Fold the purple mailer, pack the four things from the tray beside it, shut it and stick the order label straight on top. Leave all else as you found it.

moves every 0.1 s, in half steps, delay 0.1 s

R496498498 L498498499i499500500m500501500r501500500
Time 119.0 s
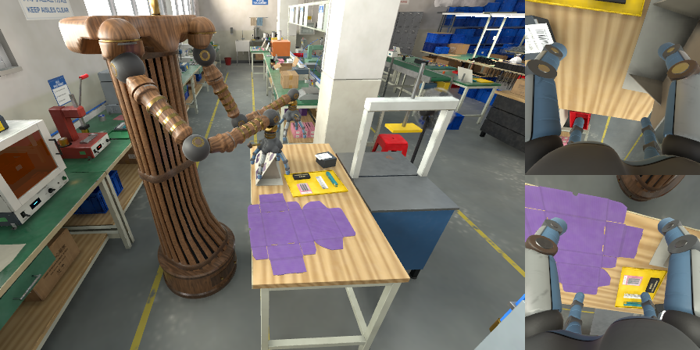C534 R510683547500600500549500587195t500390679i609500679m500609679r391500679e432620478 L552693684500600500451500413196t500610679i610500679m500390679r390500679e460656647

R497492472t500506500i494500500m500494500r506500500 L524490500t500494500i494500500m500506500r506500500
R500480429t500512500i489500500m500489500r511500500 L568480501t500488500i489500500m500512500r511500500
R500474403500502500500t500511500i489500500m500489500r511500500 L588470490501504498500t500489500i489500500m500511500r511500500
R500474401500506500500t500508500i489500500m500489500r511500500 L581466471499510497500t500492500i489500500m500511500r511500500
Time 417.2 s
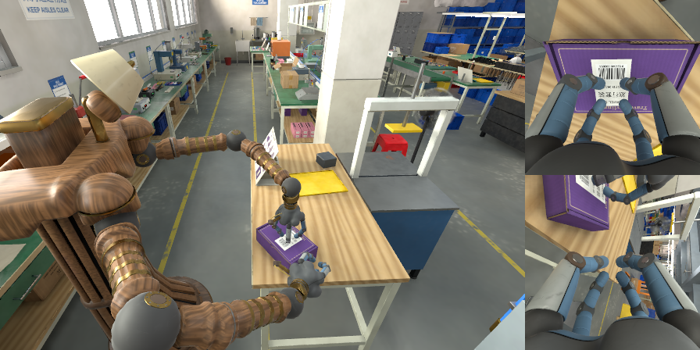C534 R551711406543545578585451481027t500477679i522500679m500523679r477500679e450617305 L533729465502600501401502515045t500532679i532500679m500467679r468500679e465642544

L497498501
hold
hold
L497514501
L497530501
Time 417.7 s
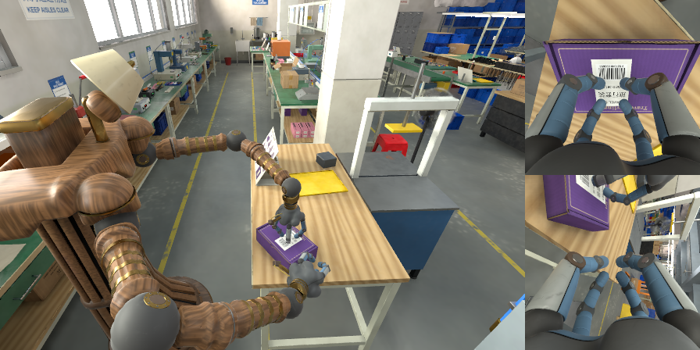C534 R551711406543545578585451481027t500477679i522500679m500523679r477500679e450617304 L533729464502600501401502515045t500532679i532500679m500467679r468500679e465642544

L497532501
L499522502
L497520503
L497516503
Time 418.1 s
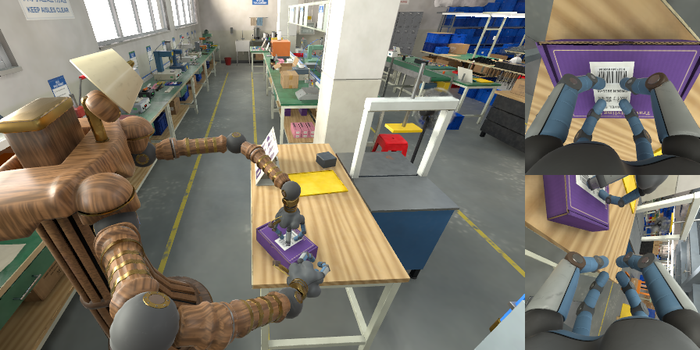C534 R551711406543545578585451481027t500477679i522500679m500523679r477500679e450617305 L533733464503600501401502515044t500532678i531500679m500468679r468500678e465645543

L496502500e503494493
L490486498m501500500e504486495
L477482487i501500500
L467488480
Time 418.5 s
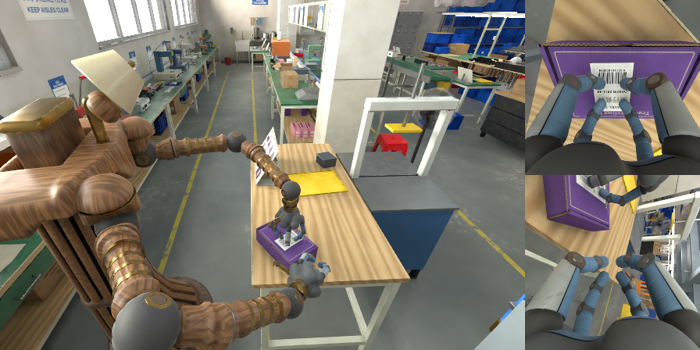C534 R552712406543545578585451481027t500477679i522500679m500523679r477500679e450617305 L531731463502600501401502515045t500532679i532500679m500468679r468500679e465643544

L475504486
L491514496
L497520501
R499500502 L497520501
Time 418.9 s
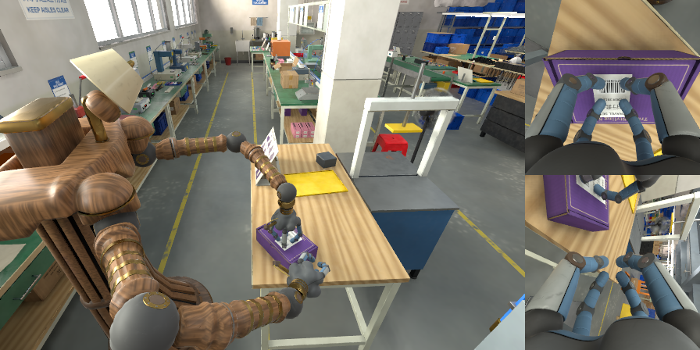C534 R551711406543545578585451481027t500477679i522500679m500523679r477500679e450617304 L528733461502600501401502515044t500532679i532500679m500468679r468500678e465644543

Lm499500500
L497510503
L493476510t500498499i497500499m500503499r503500499e498486508
L484436521t500495498i492500497m500508497r508500497e491460524
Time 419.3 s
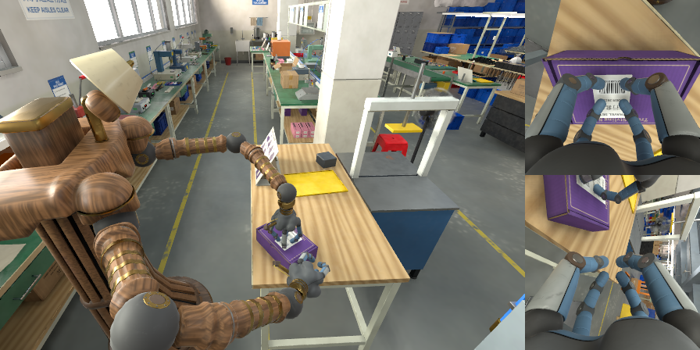C534 R551712406543545578585451481027t500477679i522500679m500523679r477500679e450618305 L527732462502600502401502515044t500532678i532500678m500469678r469500678e465643544

L467418542t500500501i500500501m500499501r500500501
L448432564499500502500
L442442574i504500502m500496502e461468579
L442446577t500501500e459468576
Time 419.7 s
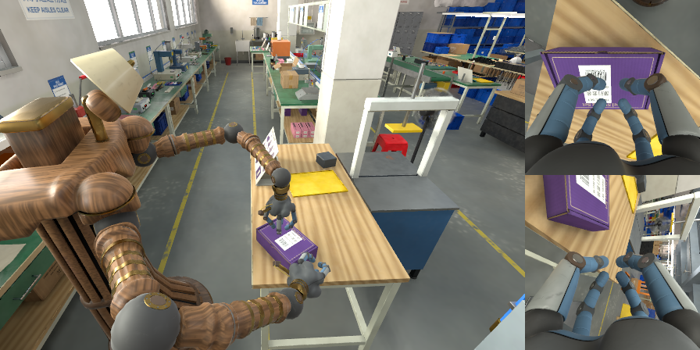C534 R551711406543545578585451481027t500477679i522500679m500523679r477500679e450617304 L519717474502600501401502515043t500531679i531500679m500469679r469500679e459634559

L445446576498500504500r499500500e456470572
L443446575e453470569
L442448577e449474567
L445450572e450478561
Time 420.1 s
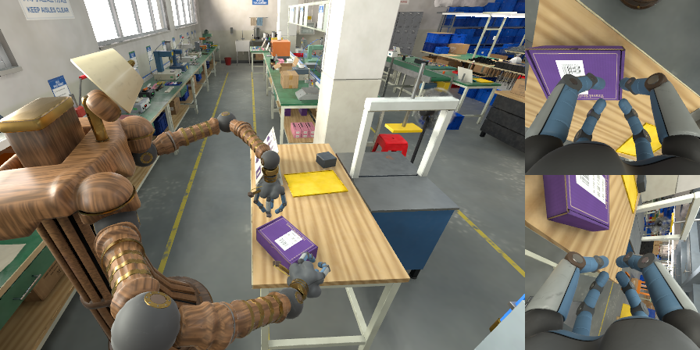C534 R551712406543545578585451481027t500477679i522500679m500523679r477500679e450617304 L509707488502600500401502515044t500532679i532500679m500469679r468500679e451628572

L464468545e468484536
hold
L499500502
L502500501501500503500
